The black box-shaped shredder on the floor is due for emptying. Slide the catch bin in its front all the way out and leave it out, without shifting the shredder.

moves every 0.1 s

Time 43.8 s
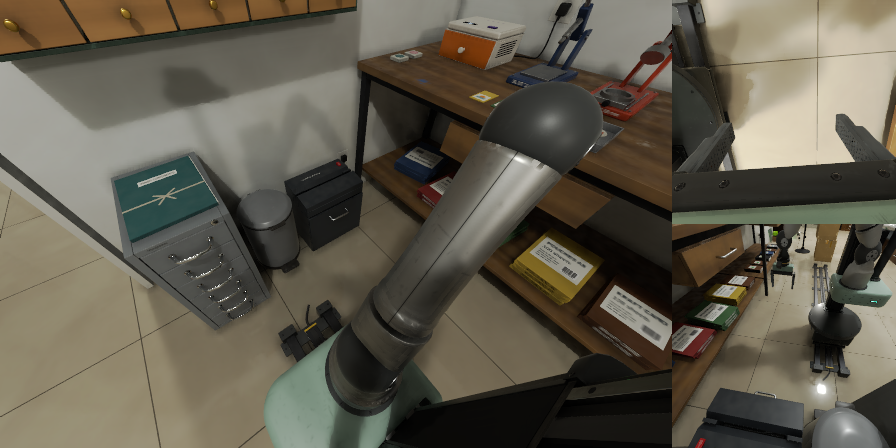C550 R591666349500600500581500559110e553535310

hold
R496504505500503503500
R488510513501507507500
R480517521502510511500
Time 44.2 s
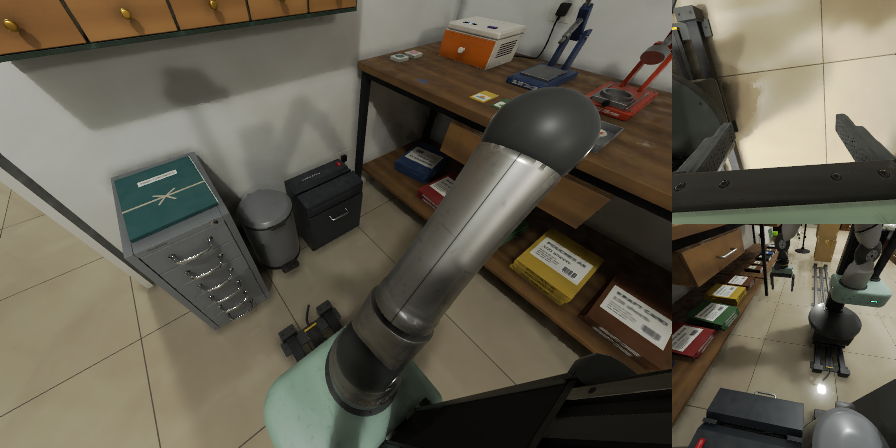C550 R587669353493600501585506553110e555537311

R474522529502512513500
R471526534502513513500
R470526535503514513500
R470526535503514513500
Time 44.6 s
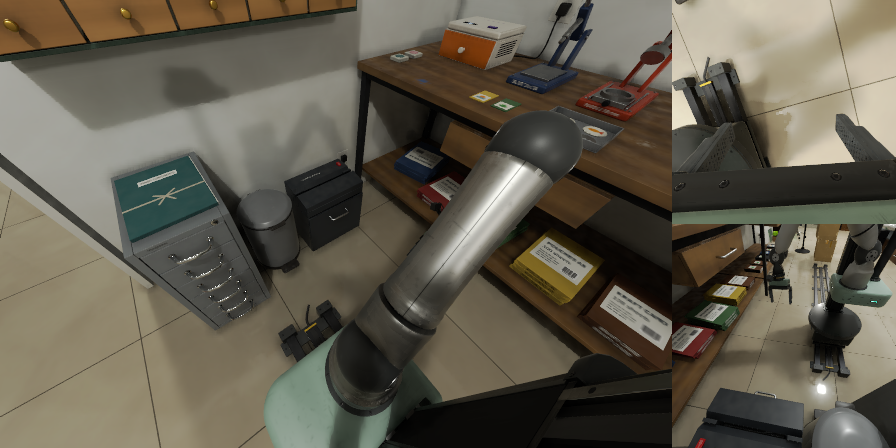C550 R574680368474596508591522535110e564546319

R470526535502513513488
R470525536503513514500
R470525536503513514476
R471525535503513513500
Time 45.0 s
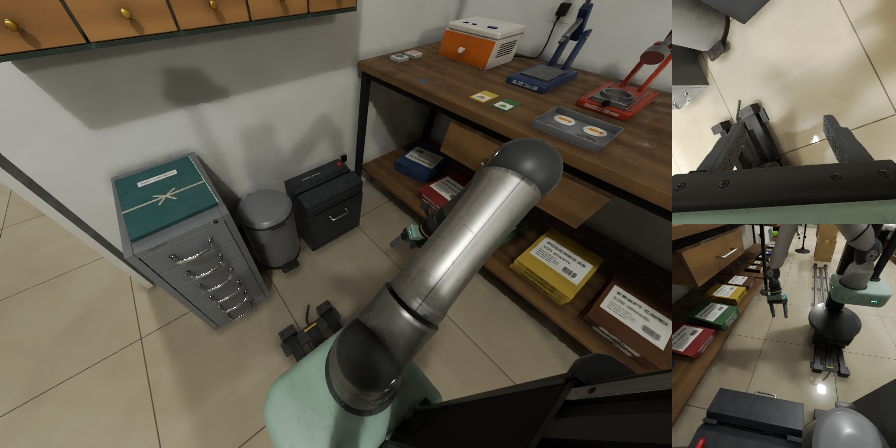C550 R563690382459590516590538520084e573560327

R471524536503513513486
R472524536503514513500
R472525536503514513485
R472524536503513513500
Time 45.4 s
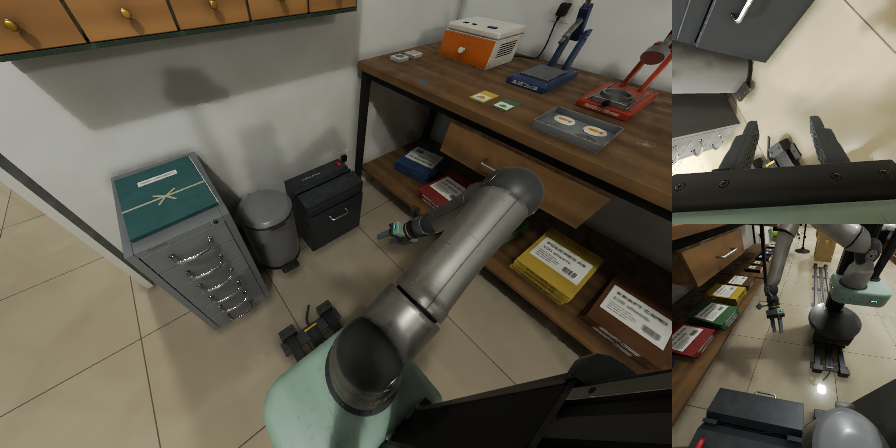C550 R548702400445578530582557502055e581578333

R472524537503513513485
R472523537503514514500
R473523537503514514500
R473523537503513513500
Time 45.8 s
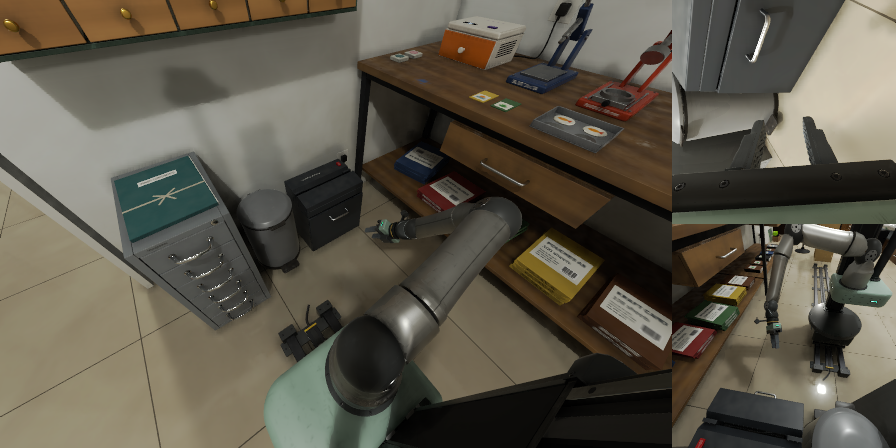C550 R536713416438564545567573489040e586600336

R473523537502513513500
R473523537502514513500
R473523537503514513500
R473522538503514513500
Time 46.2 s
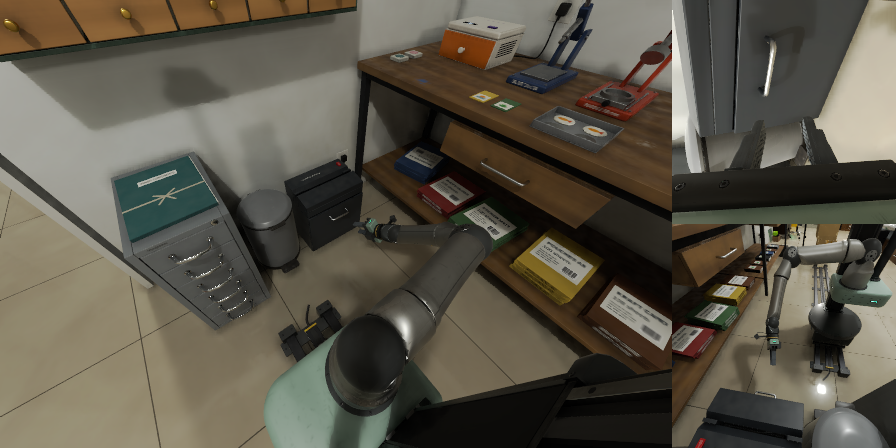C550 R524723432437550559548585479040e585625339

R473520538503514513500
R476518535503514513500
R481514530503514513500
R486509523502512511500
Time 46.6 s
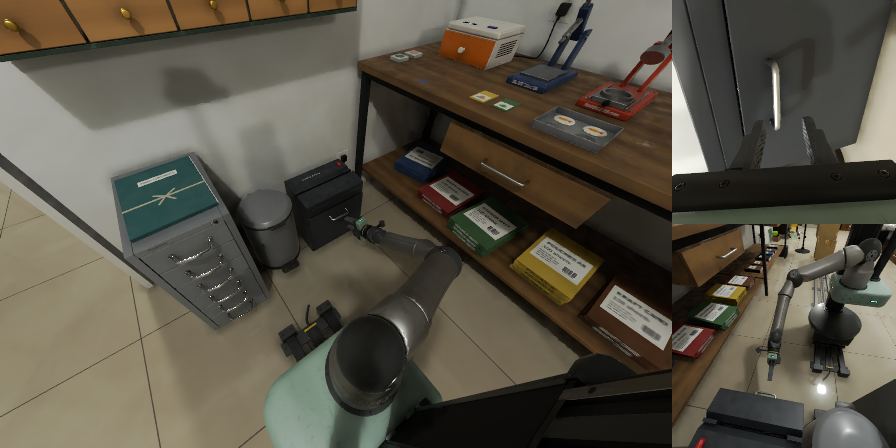C550 R514730447441535573525594475040e576650339

R491506515502509508500
R496503508501505504500
hold
R500499501501501500500
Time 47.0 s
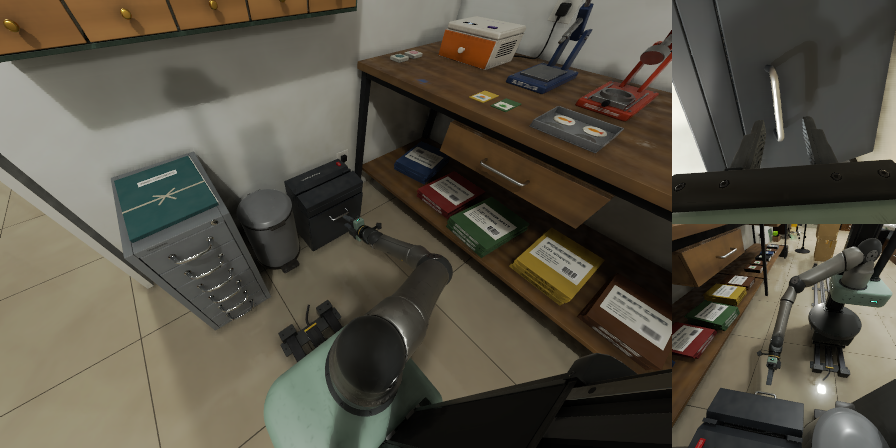C550 R512731450444532577519595475040e572658338

hold
hold
R499500502
R494502510
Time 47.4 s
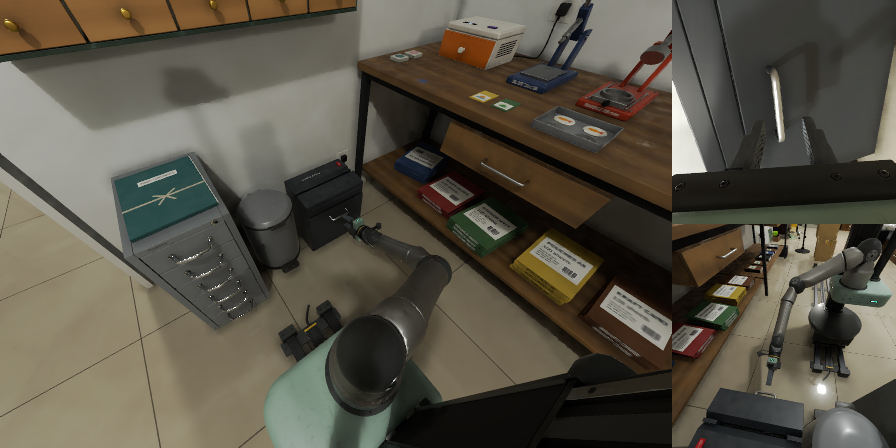C550 R512731451445531577518595475040e572659337

R490504519
R487505522
R488505521
R490504515
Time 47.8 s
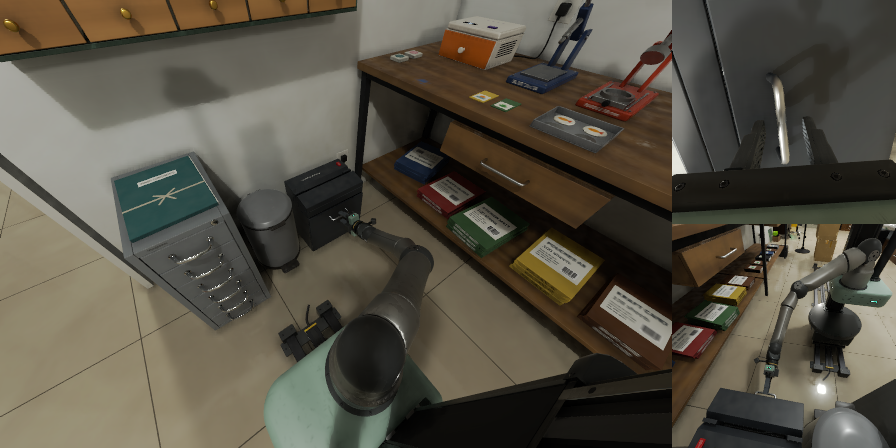C550 R507733460444531577518595475040e561659346

R493502510500501500460
R497502505
R499501502
hold
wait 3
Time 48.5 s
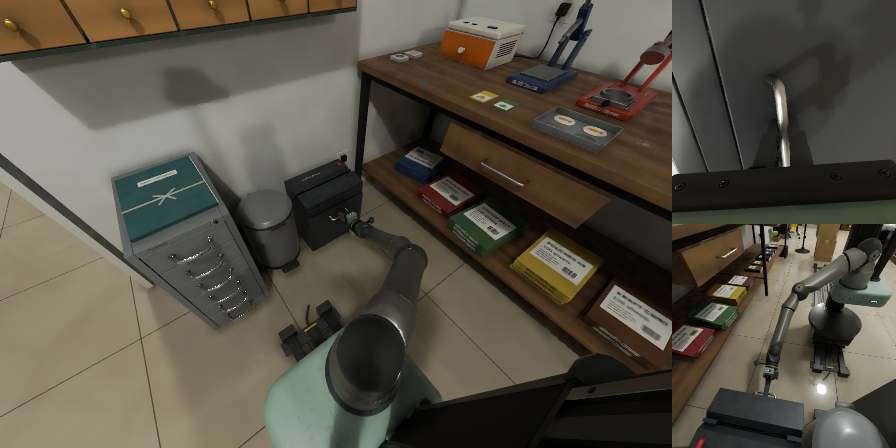C550 R505733462445531578518595475010e557660348

R506501493499500500508
R513501483
R520501473
R524501467e536495476
